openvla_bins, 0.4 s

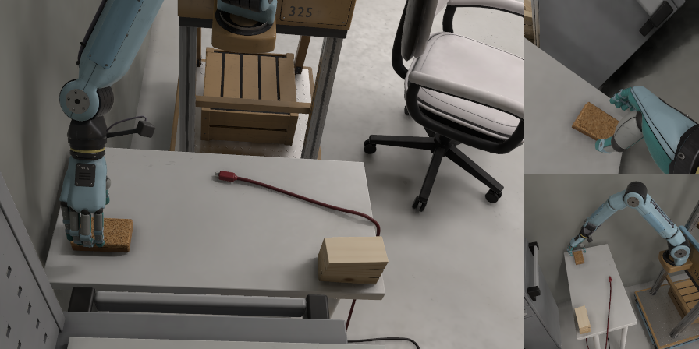R -307 86 1034, -10 61 78, 1 79 -61, 78, tips 15 1 124, 21 93 126, 4 93 125, -12 94 122, -28 94 107. Camera 964, 10 -61 -78

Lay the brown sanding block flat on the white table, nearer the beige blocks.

126 142 146 128 128 128 190 128 129 128 128 127 128 128 127 128 128 128 128 128 128 128
